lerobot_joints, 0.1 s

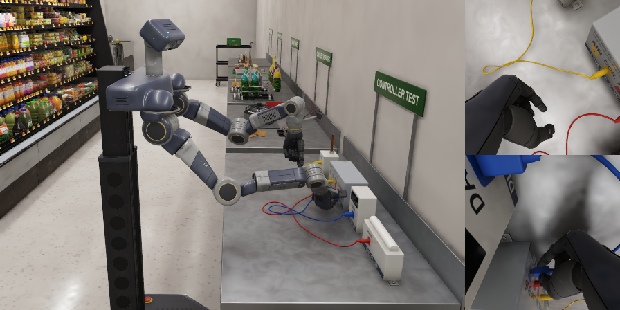R joints 8 50 -22 46 56 -65 136, 714 -56 47, 65 75 -10, -21 5 -98, 0, tips 6 42 121, 16 61 126, 7 45 62, -10 43 56, -22 42 51. L joints 7 67 -41 63 36 -115 129, 592 85 127, 13 -53 -83, 7 -83 55, 11, tips 15 -28 125, 15 -65 126, 7 -44 74, -10 -41 66, -21 -39 60. Torso joints 569. Base. Camera 307 -1646 706, 1 95 -30, 100 0 1
{"right_j1.pos": 8.4, "right_j2.pos": 50.4, "right_j3.pos": -22.2, "right_j4.pos": 45.8, "right_j5.pos": 56.2, "right_j6.pos": -64.8, "right_j7.pos": 136.2, "right_grip.pos": 0, "right_thumb_x.pos": 6.2, "right_thumb_y.pos": 42.0, "right_thumb_z.pos": 121.3, "right_index_x.pos": 16.0, "right_index_y.pos": 60.6, "right_index_z.pos": 125.8, "right_middle_x.pos": 6.7, "right_middle_y.pos": 45.0, "right_middle_z.pos": 62.4, "right_ring_x.pos": -10.5, "right_ring_y.pos": 42.7, "right_ring_z.pos": 56.0, "right_little_x.pos": -21.9, "right_little_y.pos": 41.5, "right_little_z.pos": 51.2, "left_j1.pos": 7.3, "left_j2.pos": 66.7, "left_j3.pos": -41.4, "left_j4.pos": 63.3, "left_j5.pos": 36.4, "left_j6.pos": -115.3, "left_j7.pos": 129.0, "left_grip.pos": 12, "left_thumb_x.pos": 14.6, "left_thumb_y.pos": -28.4, "left_thumb_z.pos": 124.7, "left_index_x.pos": 15.2, "left_index_y.pos": -65.4, "left_index_z.pos": 125.7, "left_middle_x.pos": 6.5, "left_middle_y.pos": -43.8, "left_middle_z.pos": 74.0, "left_ring_x.pos": -10.0, "left_ring_y.pos": -40.6, "left_ring_z.pos": 66.4, "left_little_x.pos": -21.2, "left_little_y.pos": -38.7, "left_little_z.pos": 59.9, "t1.pos": 569.1, "forward.pos": 0.0, "left.pos": 0.0, "turn_left.pos": 0.0}

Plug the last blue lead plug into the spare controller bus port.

{"right_j1.pos": 7.6, "right_j2.pos": 51.8, "right_j3.pos": -21.9, "right_j4.pos": 43.9, "right_j5.pos": 56.5, "right_j6.pos": -63.5, "right_j7.pos": 136.0, "right_grip.pos": 0, "right_thumb_x.pos": 19.0, "right_thumb_y.pos": 71.7, "right_thumb_z.pos": 105.5, "right_index_x.pos": 22.9, "right_index_y.pos": 22.7, "right_index_z.pos": 104.7, "right_middle_x.pos": 6.6, "right_middle_y.pos": 45.0, "right_middle_z.pos": 62.2, "right_ring_x.pos": -10.2, "right_ring_y.pos": 42.4, "right_ring_z.pos": 56.1, "right_little_x.pos": -21.3, "right_little_y.pos": 40.7, "right_little_z.pos": 51.3, "left_j1.pos": 7.3, "left_j2.pos": 66.7, "left_j3.pos": -41.4, "left_j4.pos": 62.9, "left_j5.pos": 36.4, "left_j6.pos": -115.0, "left_j7.pos": 128.8, "left_grip.pos": 12, "left_thumb_x.pos": 14.6, "left_thumb_y.pos": -28.0, "left_thumb_z.pos": 124.7, "left_index_x.pos": 15.1, "left_index_y.pos": -65.4, "left_index_z.pos": 125.7, "left_middle_x.pos": 6.5, "left_middle_y.pos": -43.9, "left_middle_z.pos": 74.2, "left_ring_x.pos": -10.1, "left_ring_y.pos": -40.6, "left_ring_z.pos": 66.5, "left_little_x.pos": -20.9, "left_little_y.pos": -38.7, "left_little_z.pos": 59.9, "t1.pos": 569.3, "forward.pos": 0.1, "left.pos": 0.0, "turn_left.pos": 0.0}
